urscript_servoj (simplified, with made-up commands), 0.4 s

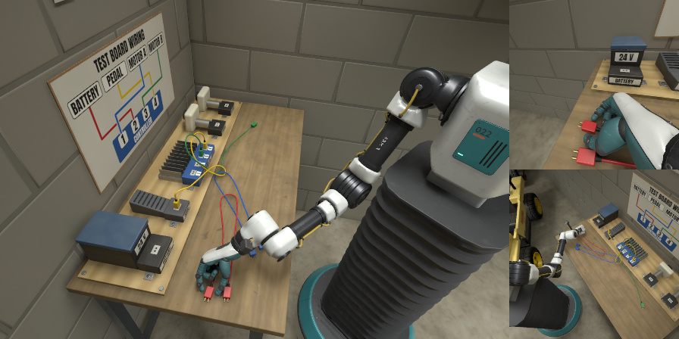R joints 20 5 71 -10 -40 73, 621 -287 15, 51 38 -77, 59 -81 0, 16, tips 15 25 124, 15 68 125, 6 44 74, -10 40 66, -21 39 60. Torso joints 427. Base. Camera 784 20 782, -51 -53 -68, -76 65 6
servoj([0.3417, 0.0871, 1.2429, -0.1769, -0.7064, 1.2709])
rq_move(213)
set_thumb([0.015, 0.025, 0.124])
set_index([0.015, 0.068, 0.125])
set_middle([0.006, 0.044, 0.074])
set_ring([-0.010, 0.040, 0.066])
set_little([-0.021, 0.039, 0.060])
set_torso([0.427])
set_base([0.000, 0.000, 0.0000])

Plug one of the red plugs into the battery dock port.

servoj([0.3458, 0.0864, 1.2364, -0.1793, -0.7049, 1.2723])
rq_move(231)
set_thumb([0.015, 0.030, 0.124])
set_index([0.015, 0.064, 0.125])
set_middle([0.006, 0.043, 0.073])
set_ring([-0.010, 0.040, 0.065])
set_little([-0.021, 0.039, 0.059])
set_base([0.000, 0.000, 0.0001])
